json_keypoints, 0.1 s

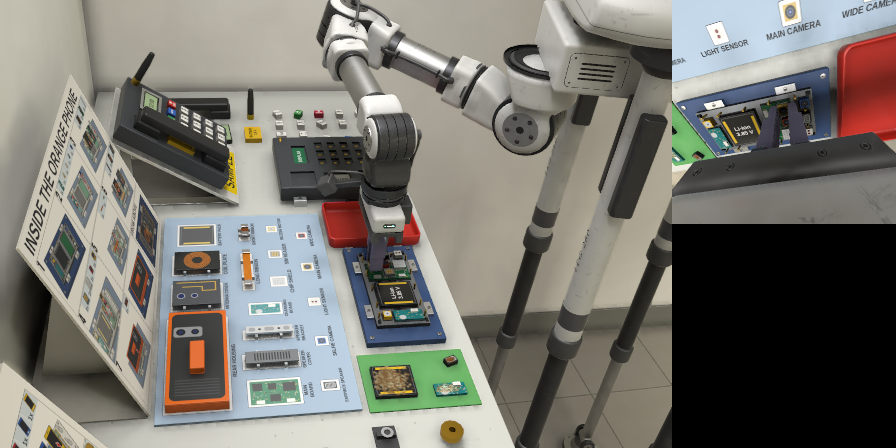R 487 232 40, 0 0 -100, 22 -98 0, 13. Base. Camera 538 1168 777, 1 -81 -58, -100 -7 7
{"arm": {"points": [487.0, 232.7, 160.5, 483.2, 248.5, 40.5, 490.5, 216.3, 40.5]}, "base": [0.0, 0.0, 0.000]}

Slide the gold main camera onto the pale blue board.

{"arm": {"points": [491.1, 232.6, 171.2, 487.7, 246.8, 51.2, 494.2, 218.1, 51.2]}, "base": [-0.1, -0.1, 0.000]}
